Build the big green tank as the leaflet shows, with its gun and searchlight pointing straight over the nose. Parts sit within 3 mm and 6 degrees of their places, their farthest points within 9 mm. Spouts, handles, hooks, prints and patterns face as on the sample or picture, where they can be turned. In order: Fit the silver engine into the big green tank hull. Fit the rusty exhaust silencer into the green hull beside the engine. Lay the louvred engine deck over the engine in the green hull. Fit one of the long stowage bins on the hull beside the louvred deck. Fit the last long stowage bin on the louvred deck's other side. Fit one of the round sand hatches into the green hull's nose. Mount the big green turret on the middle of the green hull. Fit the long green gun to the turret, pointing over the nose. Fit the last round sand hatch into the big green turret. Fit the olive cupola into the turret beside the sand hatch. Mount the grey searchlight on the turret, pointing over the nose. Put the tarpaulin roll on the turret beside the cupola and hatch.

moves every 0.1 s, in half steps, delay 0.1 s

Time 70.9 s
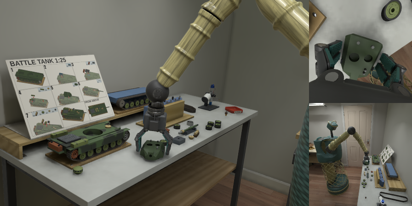C515 R506623526500600500599500489088e574465523

hold
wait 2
R500488500
R500474500
R494454498500492500500
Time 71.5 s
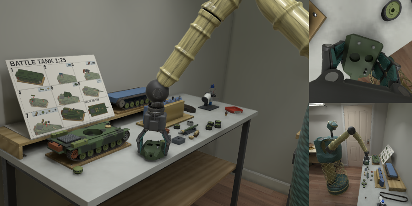C515 R506622527500600500599500489088e576464523

R487444497500482500500
R480450499500472500500e530490517
R473460501500466500500e524502525
R469470500500464500500e515508523
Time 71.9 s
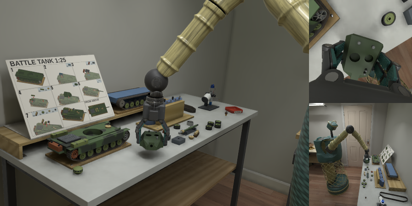C515 R503611526500600500600500505088e582461525

R470474499500462500500e509512520
R470478499500462500500e506514521
R470478499500464500500e505516519
R469482500500464500500e502518520
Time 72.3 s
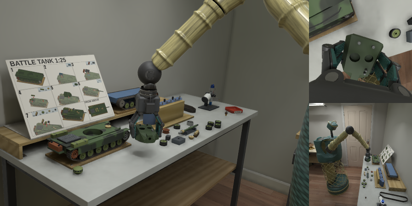C515 R496606526500600500595500533088e583464530

R470486499500462500500
R470488499500462500500
R470488499500462500500
R470488499500462500500
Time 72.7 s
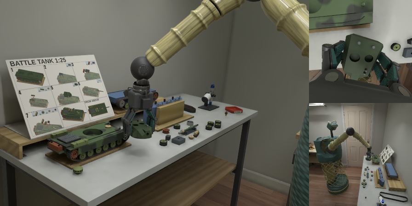C515 R490603526501600500582500558088e582468533

R470490499500464500500e496524517
R469492500500464503500
R470494499499462502500
R470492499500462500500
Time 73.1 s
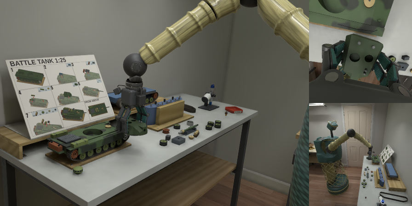C515 R483601526500600500562500578088e581473537

R470492499500464500500
R468494497500464500500
R470496499500462500500e488526511
R470496499502462501500e488526511
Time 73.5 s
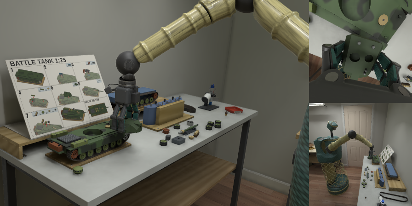C515 R476599526500600500538500593088e578478538

R472496500502464501500e488524508
R470496499500464500500
R468496497500462500500
R470496499500462500500
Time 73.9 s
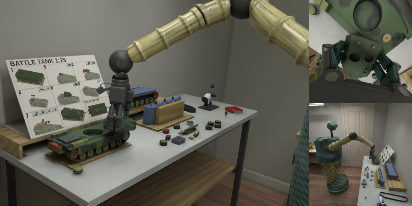C515 R471599526500600500514500599088e576482540

R470496499500462500500
R472496500500464500500
R470496499500464500500e488526505
R470496499502462501500
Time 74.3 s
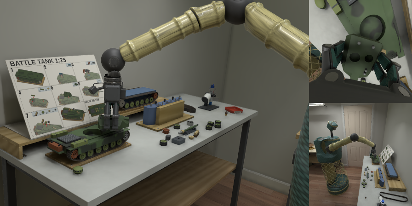C515 R464598526500600500482500598088e571489540

R470496499500462500500
R470496499500464500500
R470496499500464500500
R470498499500462500500
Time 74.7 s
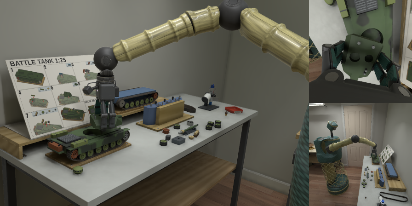C515 R457597526500600500455500589088e567494539

R470498499502462501500e483526499
R470500499502464501500
R472504500500464500500
R472508500500466500500
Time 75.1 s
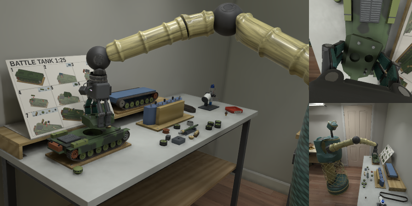C515 R451597526500600500432500573088e563499538

R477514499499472502500
R487520497499484502500
R496522499
R501516498
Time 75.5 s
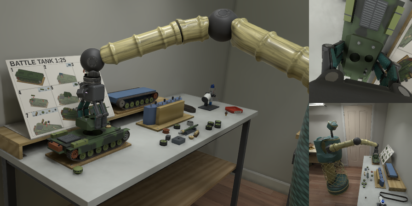C515 R446601526500600499420500560088e560504538

hold
hold
hold
hold
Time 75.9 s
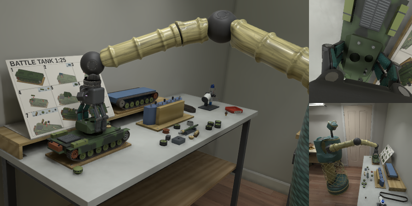C515 R447602526500600499420500561088e560504538

R497508500
R497516500
R497516500
R500510500
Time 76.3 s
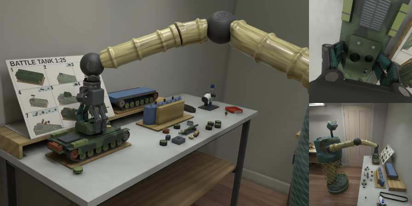C515 R446604526500600499420500561088e559505538

R501506498e500506503
R500506500e500508503
R500510500e499508502
R500512500e497506500
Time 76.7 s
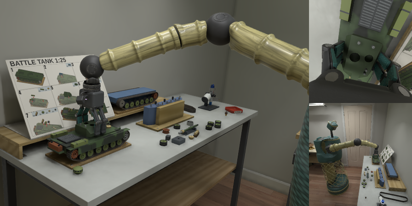C515 R446606526500600499420500561088e559507538

R500508500e499504502
R501502498e500500500
Re500502500
hold
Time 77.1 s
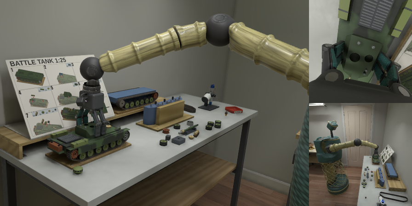C515 R446607526500600499420500561088e559507538

R500500500
hold
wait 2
R500500500500500500513
hold
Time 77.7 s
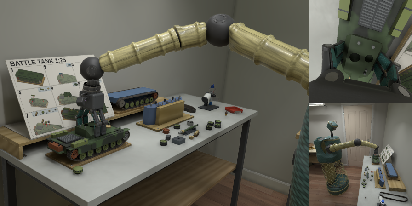C515 R446607526500600499420500561092e559507538

hold
hold
hold
R500490497
R501480498
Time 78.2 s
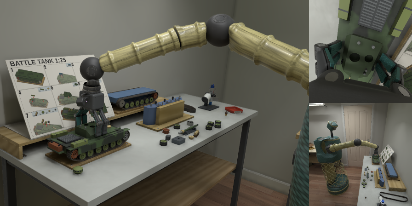C515 R446607526500600499420500561101e559507538

R507458504501500498497
R515440510501500498492
R540444527
R569466546500500500493e569466546
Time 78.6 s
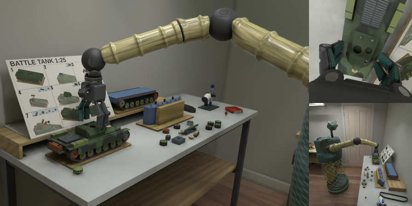C515 R450596529500600500420500561093e564499540

R584482558e583476557
R589492562500500500494e584480556
R588502559e582486551
R587508558498500499494
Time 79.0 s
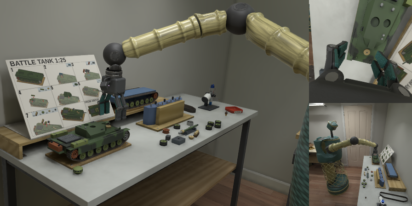C515 R469594542499600501420499561079e582495552

R587514558
R587516561498500499494e580500542
R586516560e581504540
R587516558501500498494e581506537
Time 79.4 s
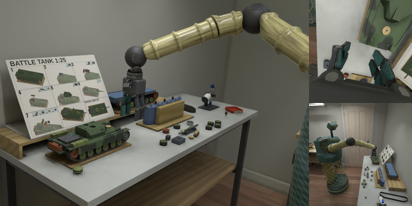C515 R488598555499600500420500560065e600494561

R587516558e581506533
R587514558500500500494e581508530
R587516558e582510529
R586514560500498497494e582514526
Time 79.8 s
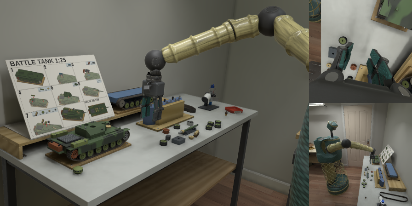C515 R507601568499600500420499560051e619496568

R586516560e580516522
R585518557500500500494e582518520
R585516557e584518517
R585514557501500498494e581520515
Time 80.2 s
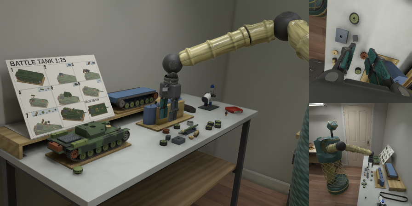C515 R525605581499600500420499560038e637500573

R587516558e581524512
R584516558500500500497e580524509
R575524551e566526508
R560530541e549526506
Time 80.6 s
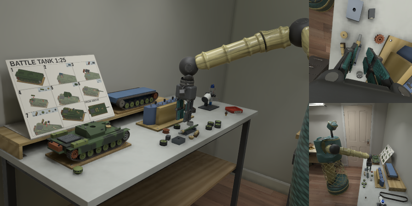C515 R543609593499600500420499560027e654506575

R535534523e525520505
R512528507e500510503
R500514500e493504502
R497504497501500498500e494502501
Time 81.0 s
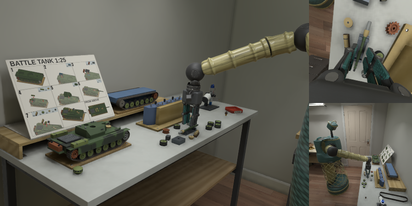C515 R548615597499600500420500560027e657509576

R500500497
hold
hold
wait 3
R498498499
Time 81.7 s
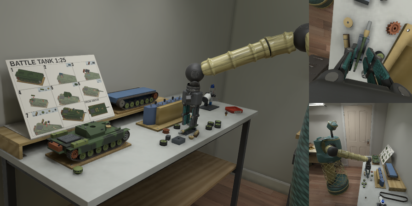C515 R548615597500600500420500560027e657509575

R497498497
hold
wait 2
R502506501500500500496
R502514501500498500494
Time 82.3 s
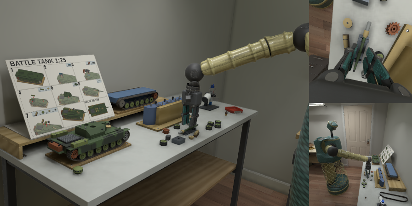C515 R548615596500600500420500560027e656509576

R502520501
R503522500
R501520498
R500514500
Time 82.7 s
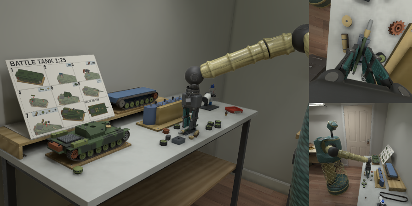C515 R548620597500600500419500559021e655510576

R500508500
hold
hold
hold
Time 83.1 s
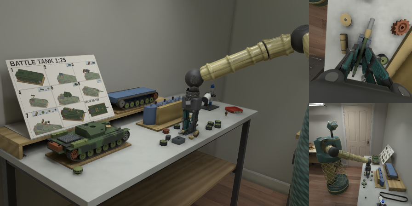C515 R548621597500600500419500559021e655510576

R498498499500500500488
hold
hold
hold
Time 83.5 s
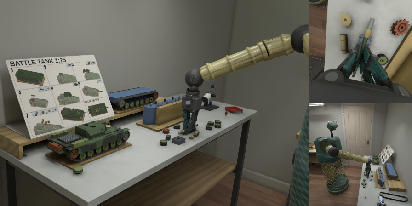C515 R548621597500600500419500559011e655510576

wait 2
R500488497
R498476496
R488456493e503488497
R475444487e491482495
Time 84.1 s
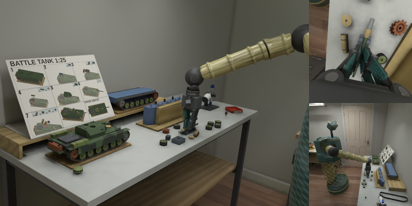C515 R548618597500600500419500559011e656509576

R447450473e461474494
R424464461e431472493
R410472455e417474491
R409476454e414476489
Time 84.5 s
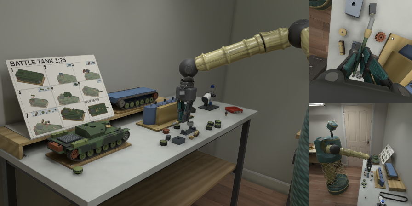C515 R535608591500600500419500559011e643503574

R410476455500502500500e415476484
R410478455e416482483
R410478455e420486481
R409476454e418490480
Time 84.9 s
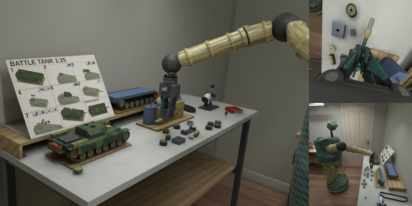C515 R516604581501600500420501560011e624499570

R410478455
R410478455
R410484455
R409486454e419502470
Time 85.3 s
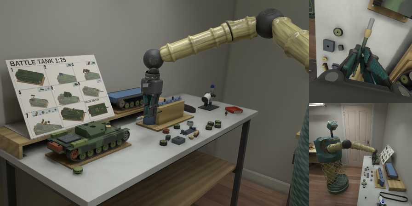C515 R499600572501600500420501560011e610497566

R409490454502502501500e417508469
R412496456e417510466
R424506461e429514470
R442520470
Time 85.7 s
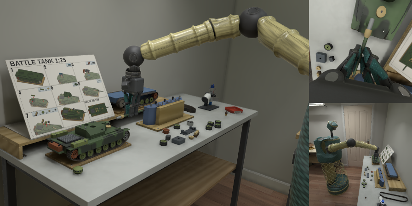C515 R479598563501600500421501561011e592498559

R469526485
R491524495
R500512500
hold
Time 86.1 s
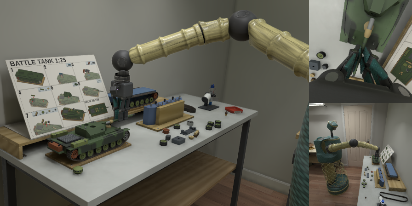C515 R471603559501600500421500561011e583502556

hold
R498500496
R496500492
R495498491
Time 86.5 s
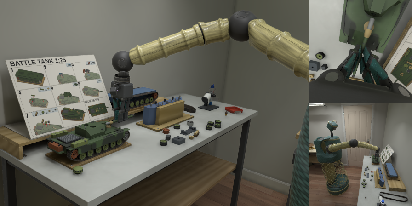C515 R470603558500600500420500561011e583502555

R495498491
R496498492
R495500493
R495500493
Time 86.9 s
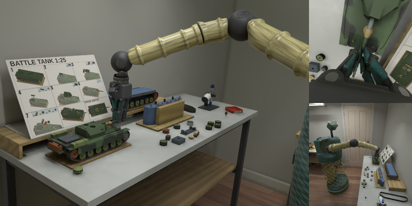C515 R469603556500600500420500561011e582502555

R495500493
R497498495
hold
hold
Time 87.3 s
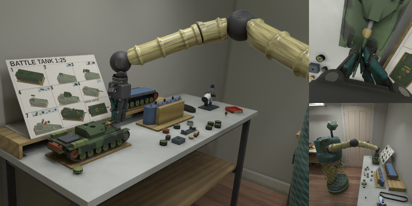C515 R469603555500600500420500561011e581502554

hold
R498500496
R495500493
R493500489
R492500488
R490500487
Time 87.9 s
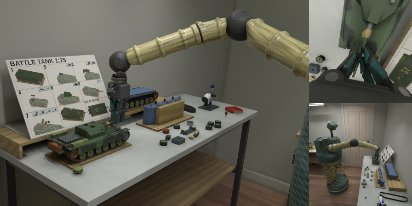C515 R468603554500600500421500561011e580501553

R490500487
R492500488
R493500489
hold
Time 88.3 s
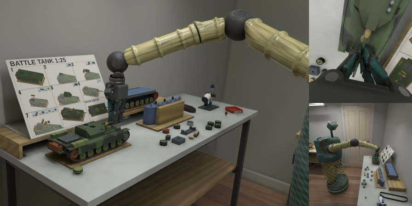C515 R466603552500600500421500561011e578501552

hold
R498498496
R500500497500500500513
R500500497e503508505
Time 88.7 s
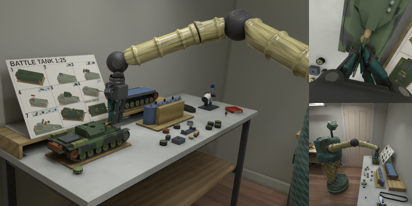C515 R466603552500600500421500561011e578501552

Re505510507
hold
R502496501
R500486500
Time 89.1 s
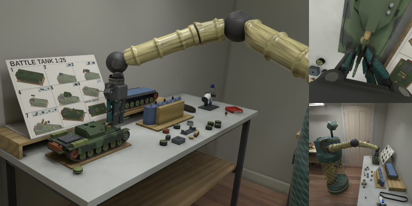C515 R466603552500600500420500561024e579502553

R504474501
R525464507
R551460513499502502503
R580472522499506502500
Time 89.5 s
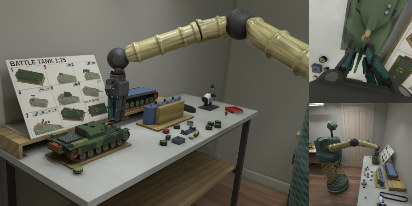C515 R469598553500600500421500561024e585497555

R599492527500508500504
R607508528498508499500e595486539
R607514528498508499500e596492537
R608518529500506497500e596498534
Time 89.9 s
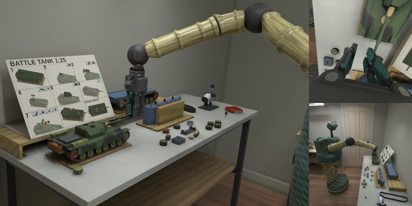C515 R490596559499600500424500565029e606493562

R607520528501506498503e594500530
R604522528500508500500e594504528
R604524528498508499500e596508524
R607526528498508499500e596512522
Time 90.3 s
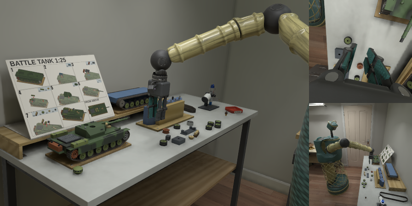C515 R513601565499600500428499569032e627494569

R605524529500506497504e599516519
R604522528500506497500
R601526525501508498500
R589532524500506500500
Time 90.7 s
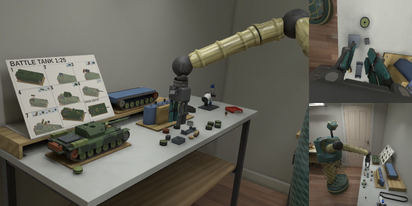C515 R533605571500600500431500572035e643497572

R572536520498504499500e566532510
R541536510e532526508
R512530504501502498500
R498516499
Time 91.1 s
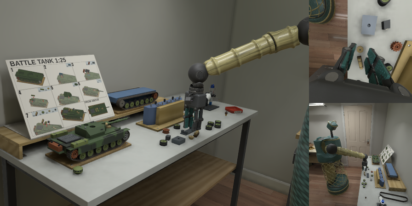C515 R549613575499600499433500575035e658502573

hold
hold
hold
hold
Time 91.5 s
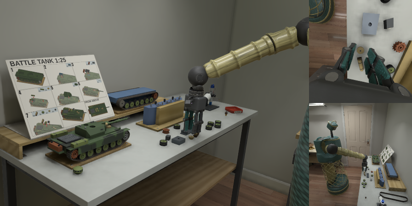C515 R549615575500600500434500575035e657502574

hold
R500506497
R500516497
R500524500
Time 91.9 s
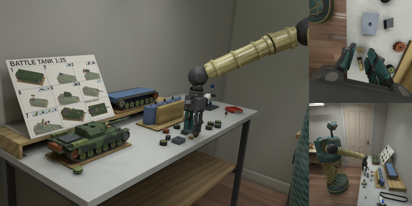C515 R549616575500600500434500575036e656503574

R500526500
R501522498
R500518497
hold
